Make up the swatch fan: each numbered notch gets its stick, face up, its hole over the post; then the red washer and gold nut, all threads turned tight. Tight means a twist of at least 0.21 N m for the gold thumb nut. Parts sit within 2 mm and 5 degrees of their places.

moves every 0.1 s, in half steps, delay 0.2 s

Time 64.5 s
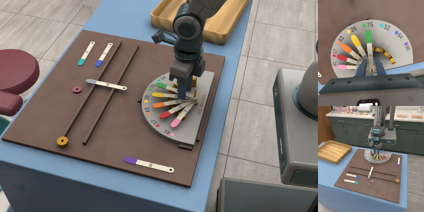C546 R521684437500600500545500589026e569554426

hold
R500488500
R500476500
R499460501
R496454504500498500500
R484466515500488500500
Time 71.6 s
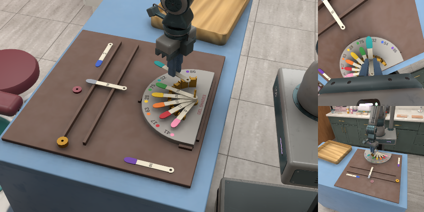C546 R515674446500600500569500573013e572552426

R501506499
hold
hold
hold
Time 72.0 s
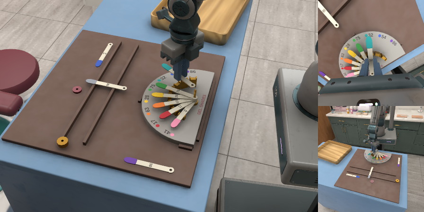C546 R518676445500600500574500567013e573552425

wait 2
R501500499
R504500496
R507502493
R509502492
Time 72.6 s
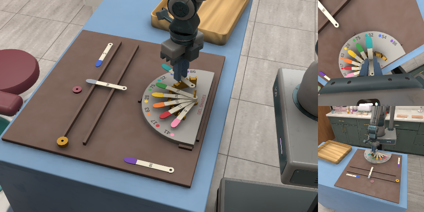C546 R518676445500600500574500567013e573552425

R509500492
R506500495
R504502496
R501504499
